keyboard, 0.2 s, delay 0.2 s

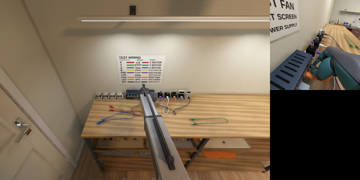R 172 808 869, -1 86 50, 100 1 1, 0, tips 14 39 121, 16 62 122, 7 33 70, -8 29 64, -17 31 56. Base. Camera 1704, 0 64 77, 100 0 0

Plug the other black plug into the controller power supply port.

> r15 s8 index 0 1 0 ring 1 0 0
